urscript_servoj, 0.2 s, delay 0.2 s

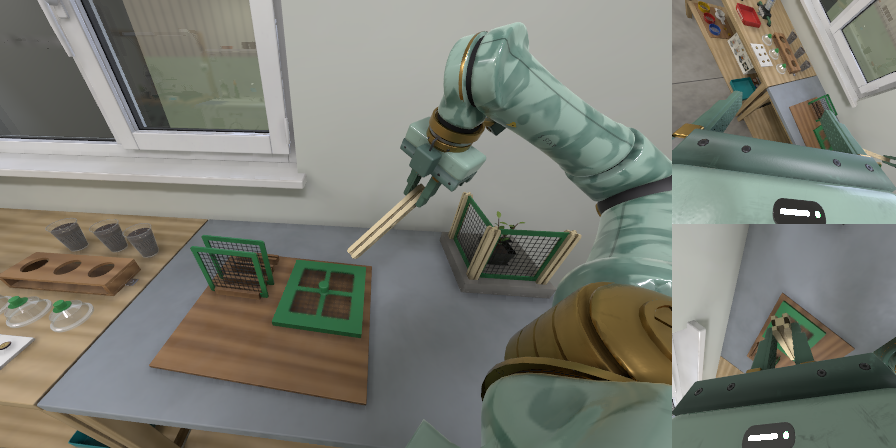R joints 111 94 -62 132 149 -140 6, 358 -434 312, 32 -17 -93, -94 8 -34, 21. L joints 3 71 87 143 -111 123 17, 302 364 425, 84 -22 -50, 1 -91 43, 110. Torso joints 252. Base. Head -42 35. Camera 168 -59 523, 60 -55 -58, -67 -74 0
servoj([1.9364, 1.6432, -1.0881, 2.3056, 2.5947, -2.4392, 0.0995]) # right
rq_move(206) # right
servoj([0.0582, 1.2402, 1.5250, 2.4905, -1.9460, 2.1514, 0.2959]) # left
rq_move(0) # left
set_torso([0.252])
set_base([0.000, 0.000, 0.0000])
set_head([-0.7404, 0.6144])

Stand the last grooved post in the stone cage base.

servoj([1.9840, 1.7962, -1.0469, 2.1689, 2.5529, -2.5736, -0.3353]) # right
rq_move(255) # right
servoj([0.0582, 1.2412, 1.5253, 2.4908, -1.9464, 2.1520, 0.2965]) # left
set_base([0.000, 0.000, 0.0002])
